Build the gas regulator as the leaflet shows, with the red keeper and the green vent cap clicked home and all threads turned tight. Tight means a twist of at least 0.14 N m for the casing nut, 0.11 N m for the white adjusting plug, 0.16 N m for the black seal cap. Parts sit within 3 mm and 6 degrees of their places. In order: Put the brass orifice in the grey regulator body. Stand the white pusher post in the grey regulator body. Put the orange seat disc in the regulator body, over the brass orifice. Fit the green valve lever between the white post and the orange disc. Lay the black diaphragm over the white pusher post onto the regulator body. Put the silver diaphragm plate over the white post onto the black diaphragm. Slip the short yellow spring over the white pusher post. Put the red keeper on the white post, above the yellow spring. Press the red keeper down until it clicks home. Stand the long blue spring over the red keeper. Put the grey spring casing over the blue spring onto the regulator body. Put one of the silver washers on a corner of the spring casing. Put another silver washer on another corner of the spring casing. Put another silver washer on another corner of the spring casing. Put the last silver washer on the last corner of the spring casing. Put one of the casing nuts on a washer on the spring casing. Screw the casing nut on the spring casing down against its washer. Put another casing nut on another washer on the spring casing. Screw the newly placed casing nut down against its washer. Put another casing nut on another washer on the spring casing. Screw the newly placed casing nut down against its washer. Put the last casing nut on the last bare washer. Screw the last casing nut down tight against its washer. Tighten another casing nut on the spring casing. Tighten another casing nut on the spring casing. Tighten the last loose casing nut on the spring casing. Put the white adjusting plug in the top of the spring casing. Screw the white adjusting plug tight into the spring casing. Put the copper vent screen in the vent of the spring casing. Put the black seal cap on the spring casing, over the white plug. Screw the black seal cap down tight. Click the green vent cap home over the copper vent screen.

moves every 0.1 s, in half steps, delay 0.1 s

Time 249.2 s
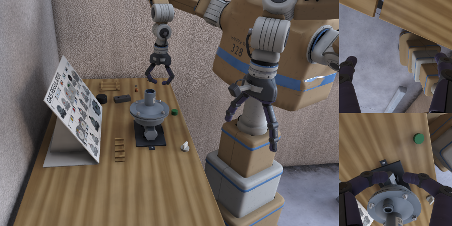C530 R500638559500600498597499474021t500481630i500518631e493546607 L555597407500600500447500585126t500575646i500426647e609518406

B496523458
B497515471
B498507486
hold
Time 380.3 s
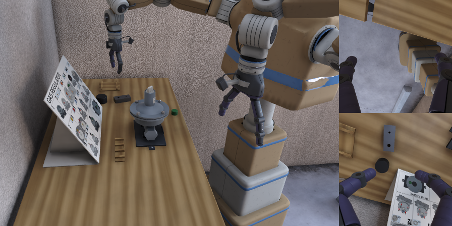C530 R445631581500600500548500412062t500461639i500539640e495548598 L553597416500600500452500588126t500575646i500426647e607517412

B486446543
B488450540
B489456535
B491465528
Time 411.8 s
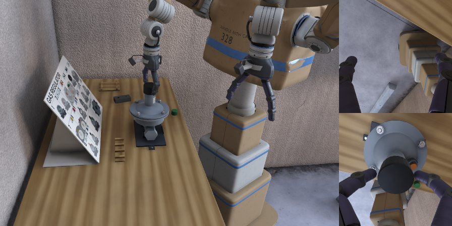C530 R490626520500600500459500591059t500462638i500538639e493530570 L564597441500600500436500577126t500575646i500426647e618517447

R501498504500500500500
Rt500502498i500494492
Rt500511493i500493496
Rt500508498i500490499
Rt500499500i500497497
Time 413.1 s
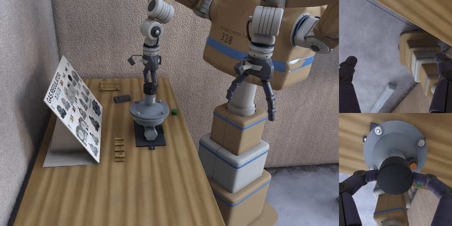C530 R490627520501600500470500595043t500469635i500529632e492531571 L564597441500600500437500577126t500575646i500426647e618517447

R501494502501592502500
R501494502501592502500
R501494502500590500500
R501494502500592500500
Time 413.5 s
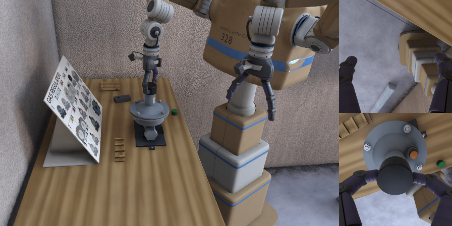C530 R490627520500600500536499593043t500469634i500529631e490535571 L564597441500600500437500577126t500575646i500426647e618517447

R501494502500592500500
R501494502500592500500e499508496
R501494504501592502500e505496496
R501494504501592502500
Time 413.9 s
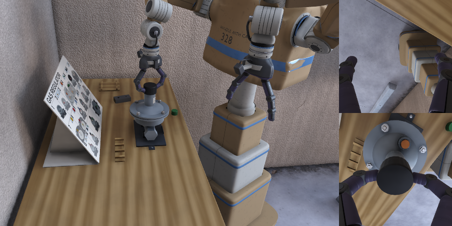C530 R490627520501600500587499550043t500469634i500529631e488539572 L564597441500600500437500577126t500575646i500426647e618517447

R501494504500588500500e503498497
R501494504500576500500
R501494504500558500500
R501494504500550500500e503498497
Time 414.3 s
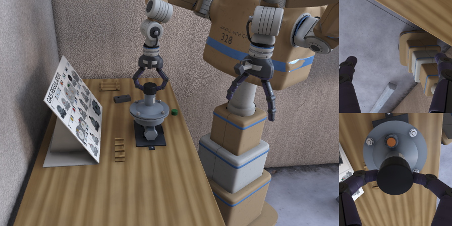C530 R490627520500600500599500488043t500469634i500529631e489538571 L564597441500600500436500577126t500575646i500426647e618517447

R501494504500550500500
R501492504500550500500
R501492504500548500500e503496497
R501494504500550500500e506492495
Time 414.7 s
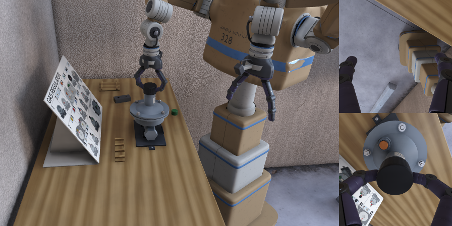C530 R490627520500600500588500452043t500469634i500529631e488539572 L564597441500600500436500577126t500575646i500426647e618517447

R501494504500550500500
R501492504500548500500
R501492504500550500500t500521490i500470484e503498497
R501494504500550500500e506492498
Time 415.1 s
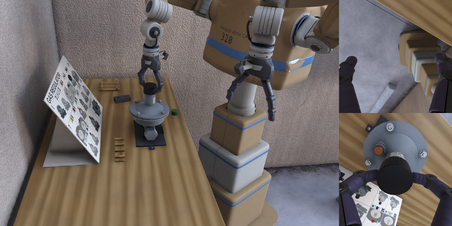C530 R490627520501600500565500424043t500469634i500529631e488539571 L564597441500600500437500577126t500575646i500426647e618517447

R502492506498548501500
R502492506498550501500
R501494504500550500500e503500495
R502494506500550500500
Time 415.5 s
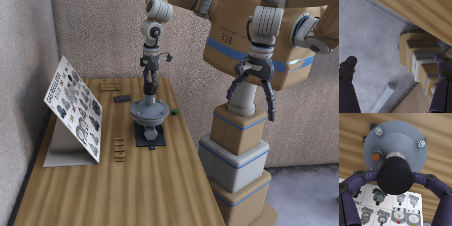C530 R490627520500600500532500405043t500469634i500529631e488539572 L564597441500600500436500577126t500575646i500426647e618517447

R504492505500550500500e505498493
R504494505500548500500
R504494505500548500500e503500495
R504492505500550500500
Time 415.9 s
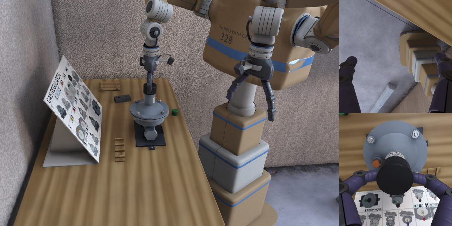C530 R490627520500600500496500400043t500469634i500529631e489538572 L564597441500600500437500577126t500575646i500426647e618517447

R504492505500550500500e503500495
R504494505500548500500e502504496
R504494505500548500500
R504492505500550500500
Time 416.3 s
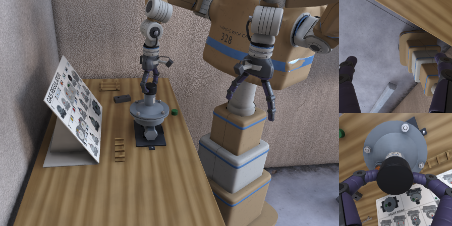C530 R490627520500600500460500408043t500469634i500529631e488539572 L564597441500600500437500577126t500575646i500426647e618517447

R504492505500546500500
R504492505500528500500
hold
hold
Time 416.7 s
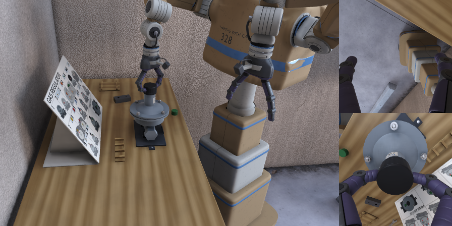C530 R489627520500600501434500425043t500469634i500529631e488541572 L564597441500600500437500577126t500575646i500426647e618517447

R503498503500500500500
hold
hold
R503496503
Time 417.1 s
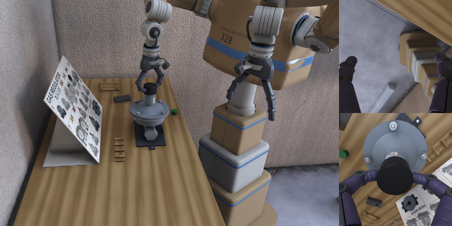C530 R489627520500600500433500426043t500469634i500529631e488541571 L564597441500600500437500577126t500575646i500426647e618517447

R501498502500500500500
hold
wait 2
Rt500520491i500472486
R503494503500496500500t500510496i500485495
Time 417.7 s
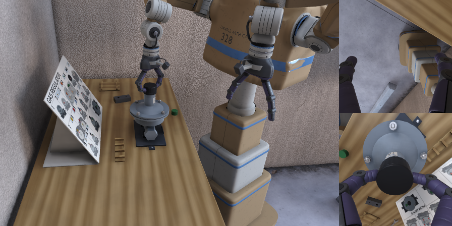C530 R489627520500600501433500426043t500469634i500529631e488541571 L564597441500600500436500577126t500575646i500426647e618517447

R504492505499486498500t500500501i500499500e506486498
R504492505499448498500t500497503i500502500e510474499
R504494505500408500500t500496506i500503500
R504496505500390500500t500493508i500509508
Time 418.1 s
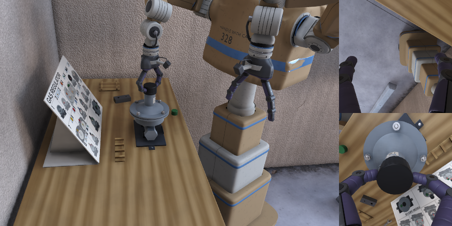C530 R490627520500600500447500415048t500467636i500531632e489538572 L564597441500600500437500577126t500575646i500426647e618517447

R503498503500388500500t500497503i500509509
R501498502500386500500t500500497i500506506
R500498503500394500500i500500501
R500496503500434500500t500500497i500498499
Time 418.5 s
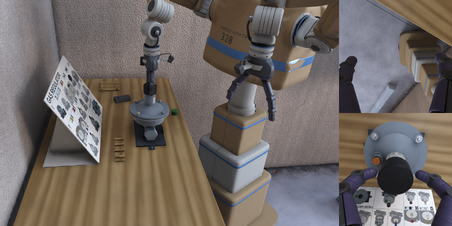C530 R490627520500600500528500404061t500462641i500541640e491534571 L564597441500600500436500577126t500575646i500426647e618517447

R501498504500476500500t500498499i500498499
hold
hold
Rt500502498i500494492
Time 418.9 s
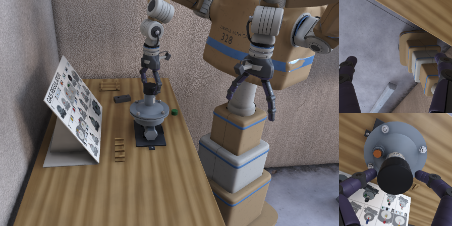C530 R490627520500600500555500417060t500462638i500539639e491533571 L564597441500600500437500577126t500575646i500426647e618517447

Rt500511492i500488492
Ri500489493
Rt500508495i500497498
Rt500506501i500490497
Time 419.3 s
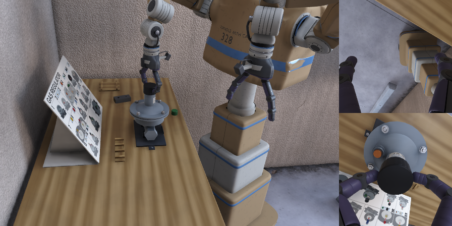C530 R490627520500600501555500416046t500468633i500531632e491533571 L564597441500600500437500577126t500575646i500426647e618517447

Rt500513500i500477491
R501494502500502500500t500521495i500468483
R501496502500518500500
R501496504500536500500t500523489i500467480
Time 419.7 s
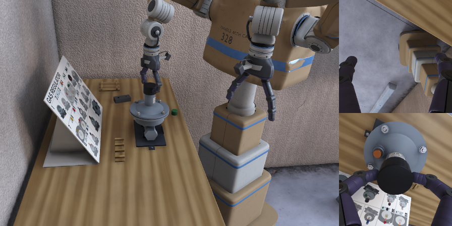C530 R490627520500600501554500416044t500469636i500529632e492533571 L564597441500600500437500577126t500575646i500426647e618517447

R501496504497544500500t500522483i500468480
R501496504497546500500t500522484
R501496504499546498500i500468481
R501494504500546500500e500504497
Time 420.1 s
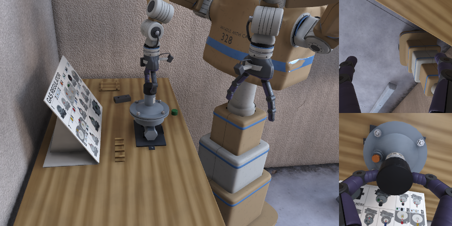C530 R490627520500600500528500404043t500469633i500529631e490535571 L564597441500600500437500577126t500575646i500426647e618517447

R501492504501544502500
R501492504501544502500
R501492504500544500500
R502492506500544500500
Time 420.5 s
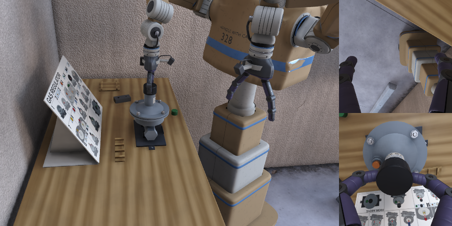C530 R490627520500600500493500400043t500469633i500528631e490537571 L564597441500600500437500577126t500575646i500426647e618517447

R502492506500544500500
R502492506500546500500
R502492506502544499500
R502492506502544499500
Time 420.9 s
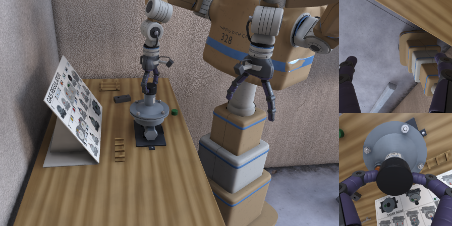C530 R490627520500600500461500408043t500469633i500529631e488539572 L564597441500600500437500577126t500575646i500426647e618517447

R502492506500546500500
R502492506500542500500e503502495
R502492506502526499500
hold
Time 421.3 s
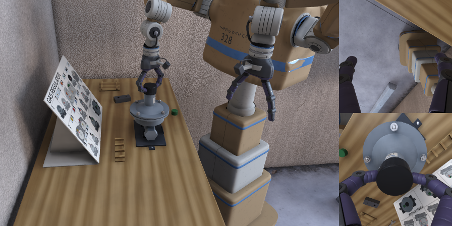C530 R490627520500600500433500425043t500469633i500529631e488540572 L564597441500600500437500577126t500575646i500426647e619517447

hold
R501498504500500500500
hold
hold
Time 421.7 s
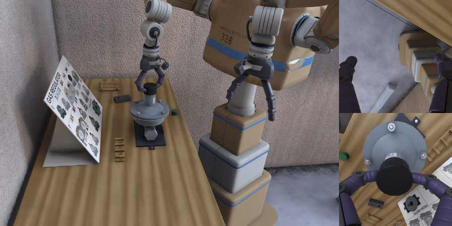C530 R490628520500600500430500428043t500469632i500528630e488541572 L564597441500600500436500577126t500575646i500426647e619517447

hold
R500498503500500500500
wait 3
R501496504t500521489i500470484
R502494506502496499500t500511495i500484494
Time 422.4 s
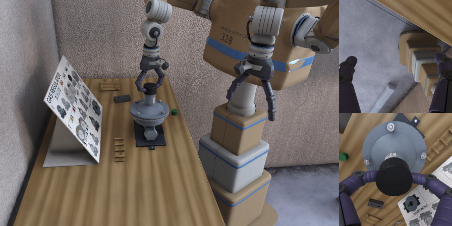C530 R489628520500600499430499428043t500468632i500528630e488541572 L564597441500600500436500577126t500575646i500426647e618517447

R505492506502486499500t500500501i500499500
R505492506502448499500t500498503i500502500
R504492507500408500500t500496506i500503500
R502494506500390500500t500493509i500509508
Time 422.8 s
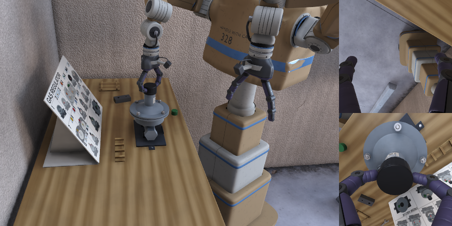C530 R490627520500600500452500412048t500466634i500531631e488540572 L564597441500600500437500577126t500575646i500426647e618517447

R503496503500386500500t500496505i500509509e515478493
R501498502500384500500t500499500i500506508
R501498504500392500500t500501497i500500502
R503498503500436500500i500498499
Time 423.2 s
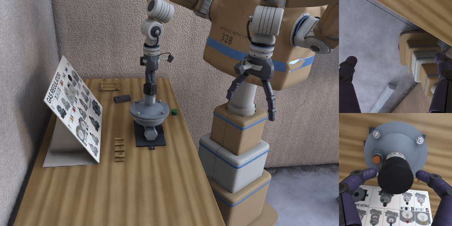C530 R490627520500600500525500403062t500462640i500541640e490535571 L564597441500600500436500577126t500575646i500426647e618517447

R501496502500476500500i500498498
Ri500499499
R501498504
hold
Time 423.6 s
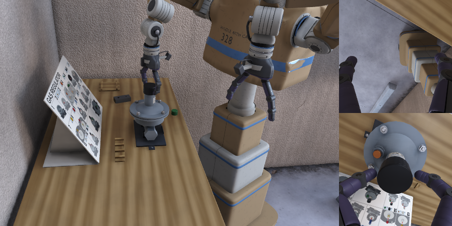C530 R490627520500600500551500414060t500462638i500538639e491534571 L564597441500600500436500577126t500575646i500426647e618517447

Rt500502498i500494492
Rt500511493i500490494
Rt500509498i500490499
Rt500498499i500497497
